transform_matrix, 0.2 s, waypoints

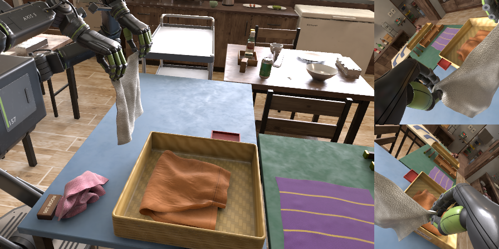R 446 -3 323, 18 1 -98, 98 6 18, 0, tips 17 43 122, 21 57 125, 4 58 125, -12 53 122, -28 55 109. L 457 211 319, 16 -6 -99, -92 36 -17, 0, tips 15 -43 122, 21 -58 125, 4 -57 124, -12 -54 122, -28 -57 109. Base. Camera 766 -793 667, -10 85 -52, 99 15 5
right matrix: -0.058 0.982 0.178 0.446 0.998 0.058 0.006 -0.003 -0.004 0.178 -0.984 0.323; gripper: 0.000; thumb: 0.017 0.043 0.122; index: 0.021 0.057 0.125; middle: 0.004 0.058 0.125; ring: -0.012 0.053 0.122; little: -0.028 0.055 0.109
left matrix: -0.368 -0.917 0.157 0.457 -0.930 0.363 -0.059 0.211 -0.003 -0.167 -0.986 0.319; gripper: 0.000; thumb: 0.015 -0.043 0.122; index: 0.021 -0.058 0.125; middle: 0.004 -0.057 0.124; ring: -0.012 -0.054 0.122; little: -0.028 -0.057 0.109
base: 0.000 0.000 0.000

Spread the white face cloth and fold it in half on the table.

right matrix: -0.059 0.982 0.178 0.446 0.998 0.058 0.006 -0.003 -0.004 0.178 -0.984 0.324; thumb: 0.017 0.052 0.118; index: 0.021 0.049 0.122; middle: 0.005 0.055 0.124; little: -0.028 0.054 0.109
left matrix: -0.368 -0.917 0.157 0.457 -0.930 0.363 -0.059 0.211 -0.003 -0.167 -0.986 0.320; thumb: 0.017 -0.052 0.119; index: 0.020 -0.052 0.122; middle: 0.004 -0.055 0.123
